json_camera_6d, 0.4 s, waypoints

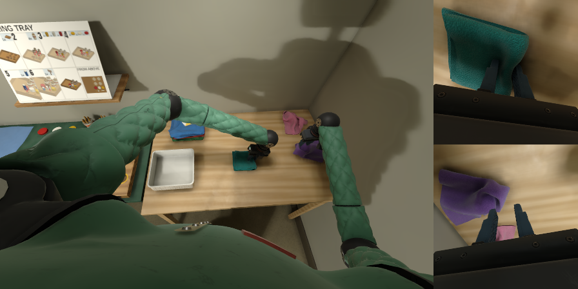R 479 -6 915, -1 43 90, -99 10 -6, 30. L 207 84 992, -24 54 81, 97 8 23, 26. Base. Camera 1678, 0 -55 -84
{"right": {"position": [0.479, -0.006, 0.915], "rotation": [0.118, 0.896, -0.428, -0.993, 0.103, -0.060], "gripper": 0.030}, "left": {"position": [0.207, 0.084, 0.992], "rotation": [-0.060, -0.837, 0.544, 0.969, 0.082, 0.233], "gripper": 0.026}, "base": [0.000, 0.000, 0.000]}

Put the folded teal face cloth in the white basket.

{"right": {"position": [0.479, -0.006, 0.915], "rotation": [0.118, 0.896, -0.428, -0.993, 0.102, -0.060], "gripper": 0.030}, "left": {"position": [0.203, 0.085, 0.993], "rotation": [-0.061, -0.836, 0.546, 0.970, 0.079, 0.228], "gripper": 0.018}, "base": [0.000, 0.000, 0.000]}
